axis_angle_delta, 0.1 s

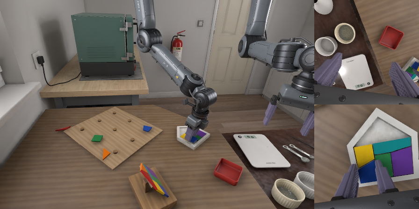R 253 23 40, -11 -13 -99, -78 62 0, 35. L 418 278 240, 3 -6 -100, -31 -95 5, 94. Base. Camera 920 -83 555, -87 -7 -48, -10 99 4

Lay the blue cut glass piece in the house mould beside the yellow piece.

right position: 0.0 0.0 -0.5; rotation: 0.67 -0.34 0.66 0.6; gripper: 3.0
base: 0.0 0.0 0.0
